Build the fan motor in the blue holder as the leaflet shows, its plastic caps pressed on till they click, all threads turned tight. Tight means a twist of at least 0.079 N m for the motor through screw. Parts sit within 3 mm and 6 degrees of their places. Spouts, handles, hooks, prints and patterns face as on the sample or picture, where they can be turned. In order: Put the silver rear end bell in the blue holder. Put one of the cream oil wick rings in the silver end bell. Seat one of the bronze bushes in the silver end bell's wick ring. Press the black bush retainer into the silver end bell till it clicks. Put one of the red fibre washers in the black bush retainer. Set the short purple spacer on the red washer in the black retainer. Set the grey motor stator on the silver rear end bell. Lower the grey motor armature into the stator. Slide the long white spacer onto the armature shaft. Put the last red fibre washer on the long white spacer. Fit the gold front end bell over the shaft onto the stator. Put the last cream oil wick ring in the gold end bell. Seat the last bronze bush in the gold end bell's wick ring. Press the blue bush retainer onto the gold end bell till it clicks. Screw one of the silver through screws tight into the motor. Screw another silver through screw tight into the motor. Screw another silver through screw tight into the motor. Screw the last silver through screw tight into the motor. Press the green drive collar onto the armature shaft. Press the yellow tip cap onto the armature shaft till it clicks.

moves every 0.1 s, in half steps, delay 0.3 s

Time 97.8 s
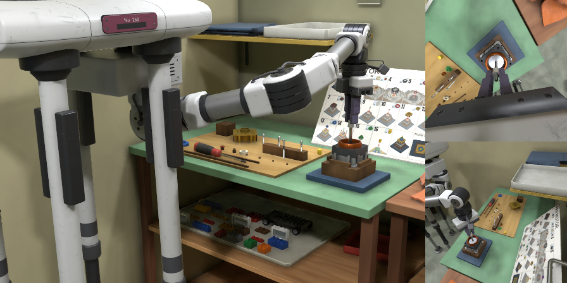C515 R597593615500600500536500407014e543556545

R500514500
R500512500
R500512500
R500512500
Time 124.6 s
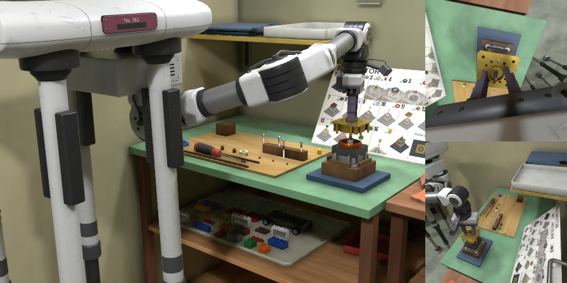C515 R597591614500600500465500406034e541549545

R500500500
hold
hold
hold
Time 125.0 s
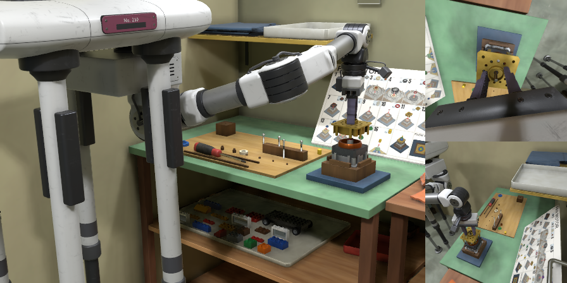C515 R597592614500600500465500406034e541550545

hold
hold
hold
R500500503500502500500
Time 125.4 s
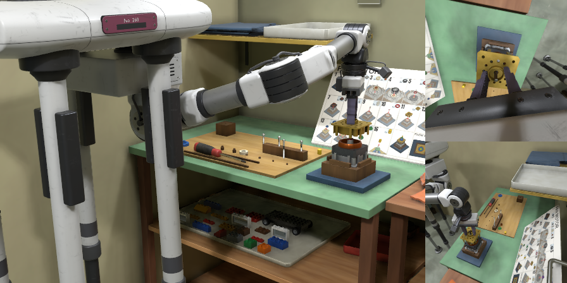C515 R597592614500600500465500406034e541550545

hold
R498500501
R499500498
R500500497
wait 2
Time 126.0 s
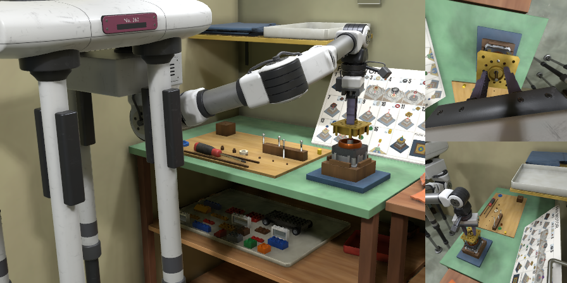C515 R597592615500600500464500407034e541550545

R501500502
hold
R498500501
hold
R500500500
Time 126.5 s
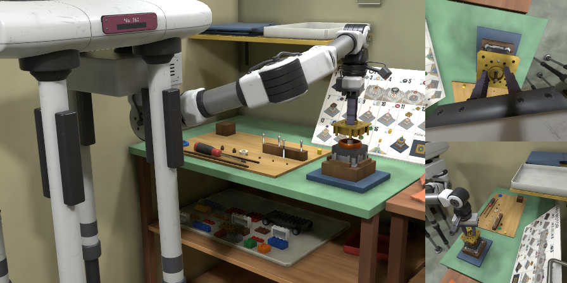C515 R597592615500600500464500407034e541550545

R500502500
R500506500
R500508500
R500510500
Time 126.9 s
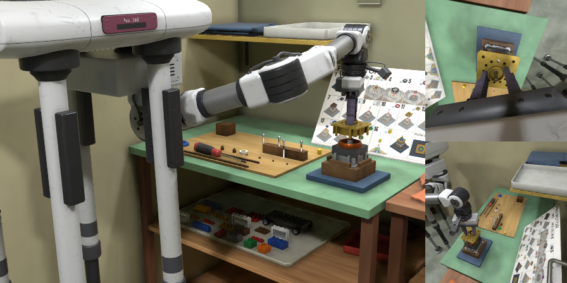C515 R597593615500600500464500407034e541550545

R500512500
R499512498
R499512498
R500512500
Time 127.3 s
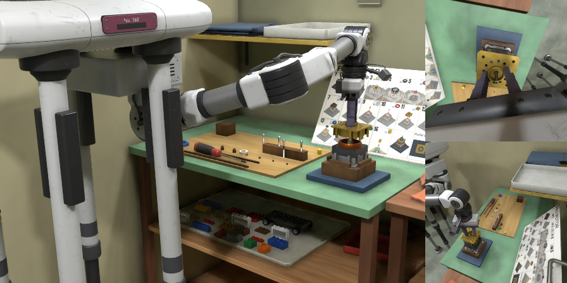C515 R597594615500600500464500407034e541551544

R500512500
R500512500
R500512500
R500512500
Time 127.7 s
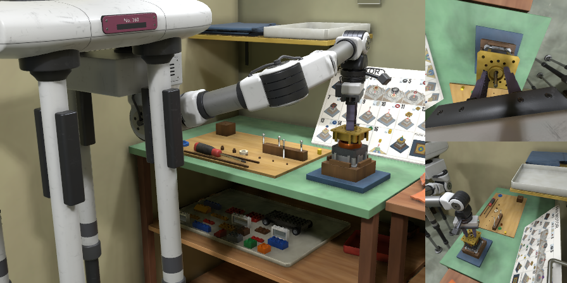C515 R597597615500600500464500407034e541552544

R500510500
R500510500
R500508500
R500508500
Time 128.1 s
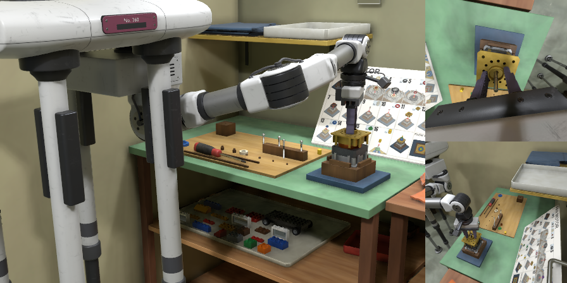C515 R597599615500600500464500407034e541553543

R500508500
R500508500
R500508500
hold
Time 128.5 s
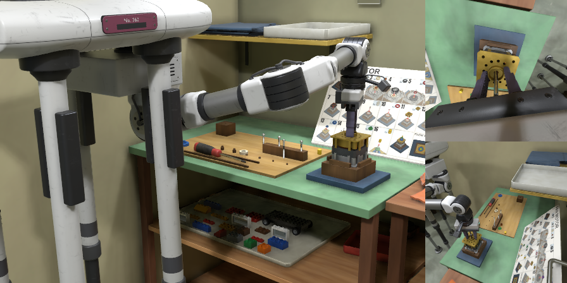C515 R597601615500600500464500407034e542554543

hold
R500500500
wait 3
R500500500500500500510
R500500500500500500508
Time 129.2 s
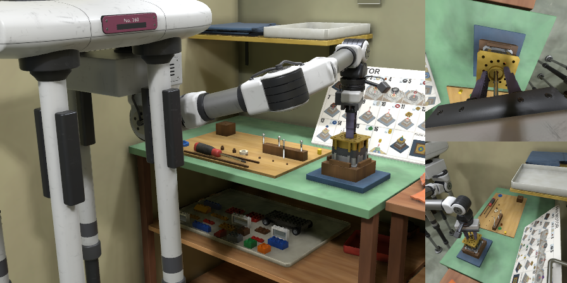C515 R597602615500600500464500407034e542554543

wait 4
R500496500
R500482500
R500460500
R500432500
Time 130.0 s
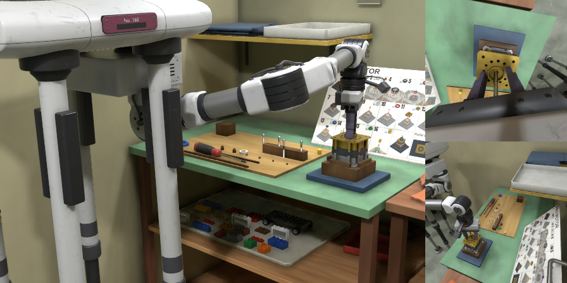C515 R597602615500600500464500407042e542554543

R494416505501500502497
R474420522500502500500
R449442542
R428474561498504501500
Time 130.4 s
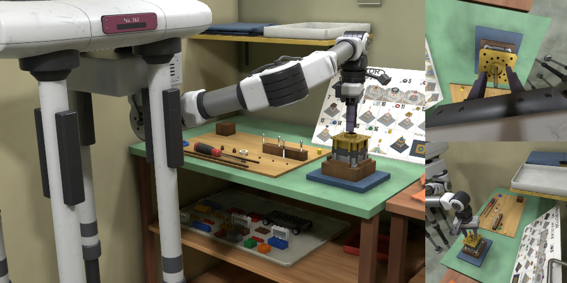C515 R597592615500600500464500407042e541549545

R420504569500506500500
R418528571500506500500
R420538569500506500500
R420544569501506502500
